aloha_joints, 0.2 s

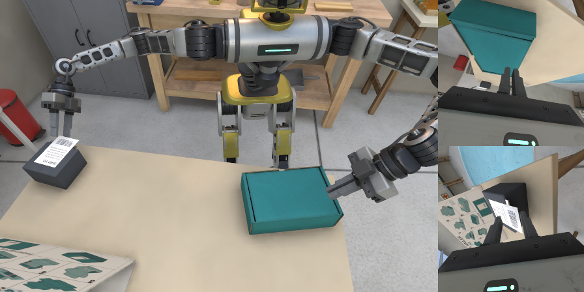R joints 113 138 -102 88 -73 57 -131, 194 -689 95, 74 -12 -66, -63 24 -74, 38. L joints 95 42 -98 90 -56 60 -54, 490 82 141, -2 -62 -79, 100 -3 0, 6. Torso joints 334. Base. Camera 785 -211 681, -65 4 -76, 6 100 -1
[1.659, 0.736, -1.707, 1.565, -0.980, 1.048, -0.934, 0.05, 1.977, 2.402, -1.783, 1.538, -1.272, 0.996, -2.284, 0.35, 0.334, 0.000, 0.000, 0.000]

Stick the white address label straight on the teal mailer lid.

[1.659, 0.736, -1.707, 1.565, -0.980, 1.048, -0.935, 0.07, 1.989, 2.382, -1.812, 1.527, -1.278, 0.974, -2.279, 0.18, 0.334, 0.000, 0.000, 0.000]
